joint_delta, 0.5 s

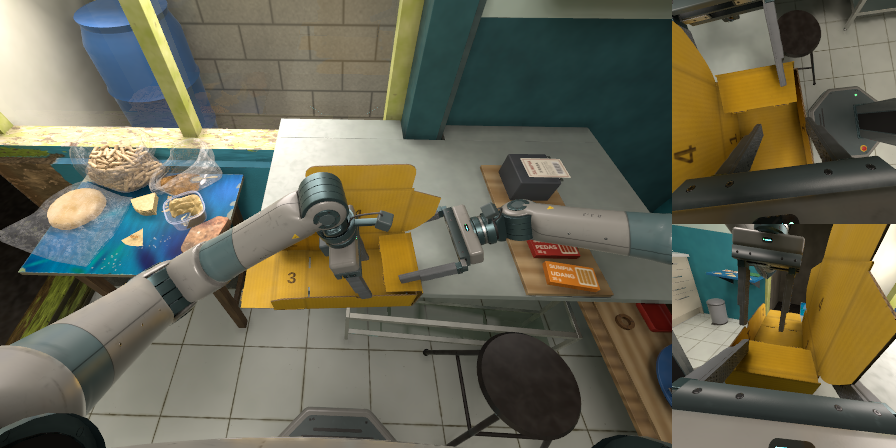R joints 65 52 -104 93 -18 43 66, 515 -131 88, -10 93 -37, 99 10 -1, 128. L joints 39 14 -57 118 -130 103 170, 451 -49 91, 2 -31 -95, -100 -4 -1, 79. Torso joints 837. Base. Head 2 53. Camera 129 1 704, 60 2 -80, 3 -100 0

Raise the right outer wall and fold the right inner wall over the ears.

R499499500499497499497500 L500454515418491425458481 B500500500 E501499
